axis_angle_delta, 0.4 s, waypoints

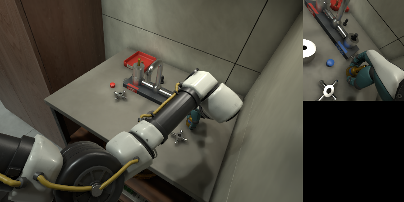R 518 -544 22, -1 0 -100, 96 29 -1, 27, tips 15 26 124, 23 68 125, 6 67 125, -9 41 57, -21 40 52. Base. Camera 73 -540 500, 68 23 -70, 43 -90 11

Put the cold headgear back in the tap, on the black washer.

position: 0.2 0.0 1.9; rotation: -0.37 -0.48 0.80 0.3; gripper: 1.2; thumb: 0.1 1.6 -0.4; index: -0.1 -0.8 -0.2; middle: 0.0 -0.8 -0.3; ring: -0.1 0.3 -0.2; little: 0.0 0.1 -0.1
base: 0.0 0.0 0.0
